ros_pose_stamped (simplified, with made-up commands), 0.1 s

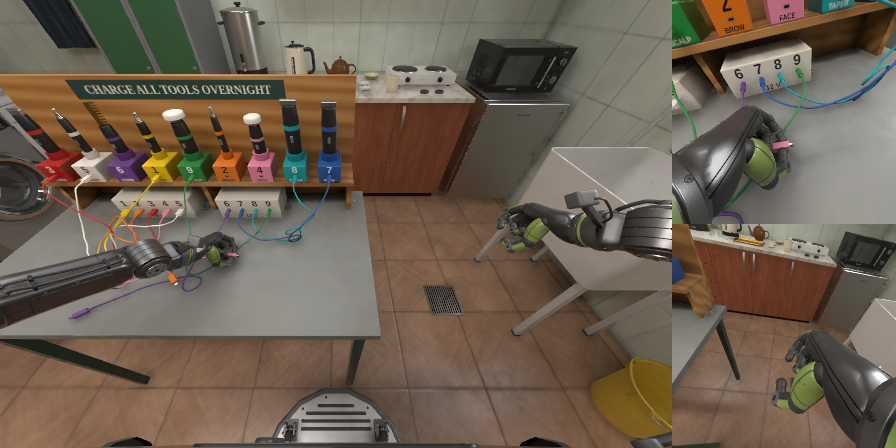R 439 -373 166, 16 43 -89, 96 -26 4, 16, tips 17 25 107, 17 69 108, 7 43 74, -10 40 66, -21 39 59. L 495 300 7, 7 -45 -89, -100 -9 -4, 0, tips 14 -37 106, 18 -57 110, 7 -45 63, -10 -43 56, -22 -42 51. Base. Head 0 46. Camera 102 0 556, 70 0 -72, 0 -100 0
right_pose: {position: {x: 0.4393, y: -0.3728, z: 0.1664}, orientation: {x: -0.770, y: -0.593, z: -0.199, w: 0.125}}
right_gripper: {position: 0.0159}
right_thumb: {thumb_x: 0.0168, thumb_y: 0.0252, thumb_z: 0.1066}
right_index: {index_x: 0.0170, index_y: 0.0691, index_z: 0.1078}
right_middle: {middle_x: 0.0065, middle_y: 0.0431, middle_z: 0.0738}
right_ring: {ring_x: -0.0098, ring_y: 0.0399, ring_z: 0.0659}
right_little: {little_x: -0.0209, little_y: 0.0395, little_z: 0.0592}
left_pose: {position: {x: 0.4947, y: 0.3000, z: 0.0072}, orientation: {x: 0.714, y: -0.659, z: 0.187, w: 0.145}}
left_gripper: {position: 0.0000}
left_thumb: {thumb_x: 0.0142, thumb_y: -0.0368, thumb_z: 0.1057}
left_index: {index_x: 0.0184, index_y: -0.0572, index_z: 0.1104}
left_middle: {middle_x: 0.0065, middle_y: -0.0445, middle_z: 0.0629}
left_ring: {ring_x: -0.0103, ring_y: -0.0430, ring_z: 0.0561}
left_little: {little_x: -0.0221, little_y: -0.0419, little_z: 0.0506}
base: {forward: 0.0000, left: 0.0000, turn_left: 0.000}
head: {pan: 0.000, tilt: 0.801}

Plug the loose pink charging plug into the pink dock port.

right_pose: {position: {x: 0.4392, y: -0.3727, z: 0.1665}, orientation: {x: -0.770, y: -0.593, z: -0.199, w: 0.125}}
right_thumb: {thumb_x: 0.0162, thumb_y: 0.0249, thumb_z: 0.1062}
right_index: {index_x: 0.0170, index_y: 0.0696, index_z: 0.1079}
right_middle: {middle_x: 0.0066, middle_y: 0.0431, middle_z: 0.0739}
right_ring: {ring_x: -0.0099, ring_y: 0.0398, ring_z: 0.0658}
right_little: {little_x: -0.0207, little_y: 0.0395, little_z: 0.0593}
left_pose: {position: {x: 0.4950, y: 0.3003, z: 0.0054}, orientation: {x: 0.714, y: -0.659, z: 0.187, w: 0.145}}
left_gripper: {position: 0.0001}
left_thumb: {thumb_x: 0.0202, thumb_y: -0.0598, thumb_z: 0.0904}
left_index: {index_x: 0.0243, index_y: -0.0313, index_z: 0.0893}
left_middle: {middle_x: 0.0066, middle_y: -0.0446, middle_z: 0.0628}
left_ring: {ring_x: -0.0106, ring_y: -0.0425, ring_z: 0.0559}
left_little: {little_x: -0.0217, little_y: -0.0419, little_z: 0.0506}
base: {forward: 0.0001, left: 0.0000, turn_left: 0.000}
head: {pan: -0.002, tilt: 0.800}
